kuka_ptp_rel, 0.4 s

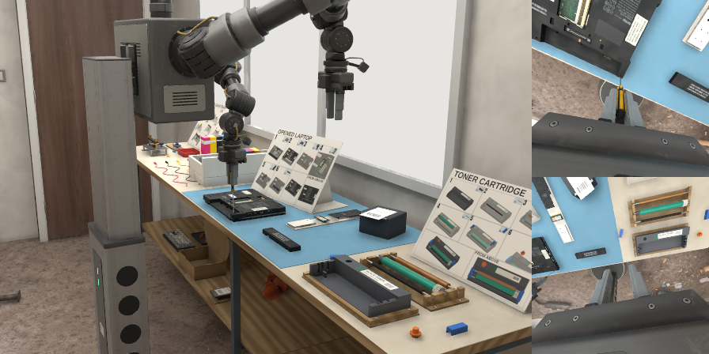R joints 128 40 -124 123 -69 20 -12, 449 -290 1242, 0 0 -100, 0 -100 0, 30. L joints 79 22 -120 122 -65 -27 17, 348 176 956, 1 0 -100, 18 -98 0, 14. Torso joints 932. Base. Camera -498 -1609 1457, 47 85 -24, 88 -48 0

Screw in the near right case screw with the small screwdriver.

R: PTP_REL {A1 0.18, A2 -0.14, A3 0.12, A4 0.02, A5 -0.08, A6 0.23, A7 0.16}
L: PTP_REL {A1 1.87, A2 -0.26, A3 -2.66, A4 0.25, A5 2.71, A6 0.60, A7 -49.73}
L: GRIP(0.0)
SET_torso({t1 -1.4})
